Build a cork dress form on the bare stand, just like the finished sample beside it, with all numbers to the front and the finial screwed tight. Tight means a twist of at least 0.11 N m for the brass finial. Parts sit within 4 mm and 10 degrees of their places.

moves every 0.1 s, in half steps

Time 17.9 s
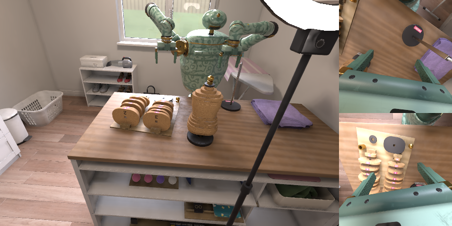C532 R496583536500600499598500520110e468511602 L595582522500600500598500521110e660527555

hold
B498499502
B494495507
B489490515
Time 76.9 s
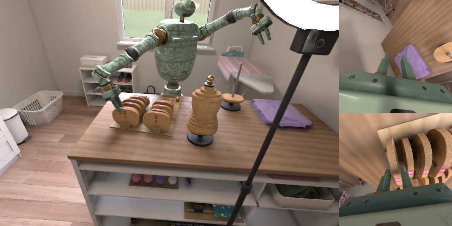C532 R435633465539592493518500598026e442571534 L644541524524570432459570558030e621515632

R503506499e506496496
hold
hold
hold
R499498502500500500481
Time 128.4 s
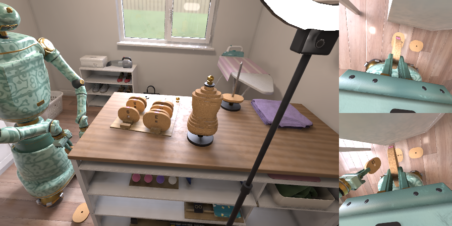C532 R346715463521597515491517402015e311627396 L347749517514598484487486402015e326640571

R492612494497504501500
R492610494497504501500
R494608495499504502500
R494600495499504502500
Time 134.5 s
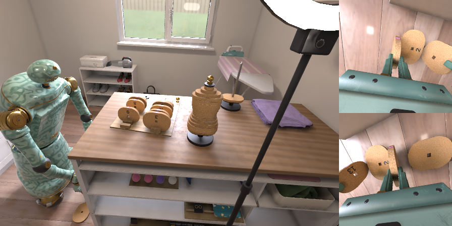C532 R344830467519598510486512402015e317713431 L347828514516598485487487402015e331713560

R503506523 L497506479
R502506525 L497506479
R502506525 L497506479
R501506518 L499504484
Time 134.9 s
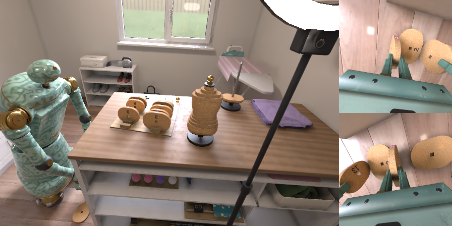C532 R344830470519598508486511402017e317713435 L347828511516598486488488401016e330713557

R501504512
R500496509 L499494493
R498486508 L498486495
R500476509 L499476493
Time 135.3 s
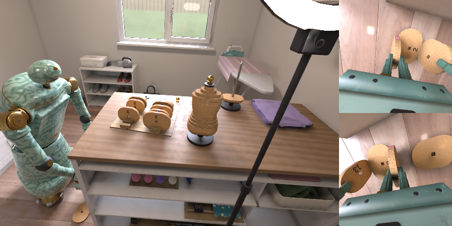C532 R344830471518598509486511402016e317713433 L347827510516598487488489401016e331714558

R501472507 L499472493
R501472507 L499472493
R501474507 L499474493
R499482506
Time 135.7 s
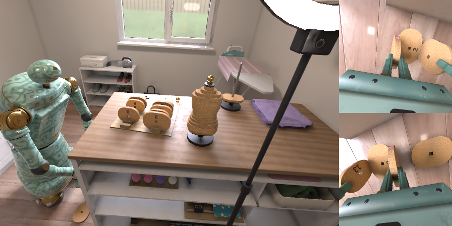C532 R345825471518598508486511402015e316713426 L347822510516598487488489401016e331713564

R499492506 L497492492
hold
hold
R500494509
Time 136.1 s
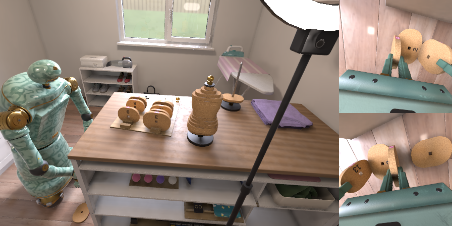C532 R344824470518598509486511402015e316713425 L347822510516598487488489401016e331713564

R505484509505498498500e495488498 L501486494e497488503
R507468508506500496500e490472502 L503468493494500499500e492472503
R506452507506500496500e487458500 L503452493e488458503
R501446507e485454500 L502446492e487454505
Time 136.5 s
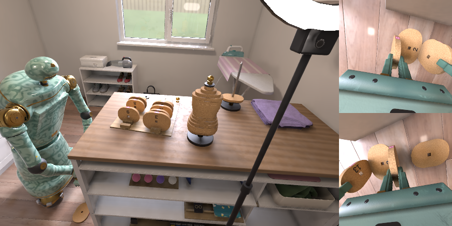C532 R345818470520598508486511402015e314708426 L348816510517598487488489401016e330708564

R498452508e486454502 L496452494e487454500
R496464509506500501500e489458515 L492464494495502502500e488458492
R494480508e492476512 L490482493e490476493
R494494508
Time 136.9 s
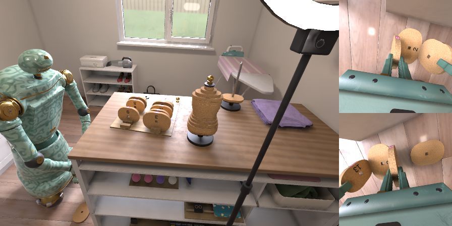C532 R345811470519598509487511402015e312699428 L347809510517598487487489401016e327700563

L496498494495500502500
hold
hold
hold
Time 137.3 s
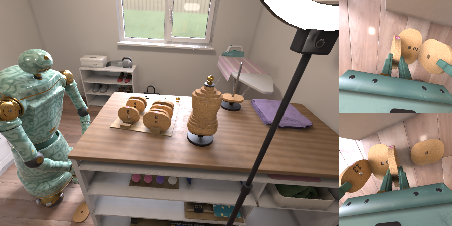C532 R344812471519598509487511402015e312700428 L347809510516598487487489401016e327700563

R501472507 L499474493
R501448507 L499448493
R501434507 L497434492
R501434507 L499434493
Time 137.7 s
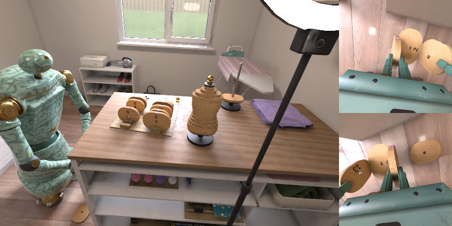C532 R344803471519598508486511401015e310699420 L346801510516598488487490401016e327699570

R501432507 L499434493
R501432507 L499432493
R501432507 L499432493
R501434507 L499434493
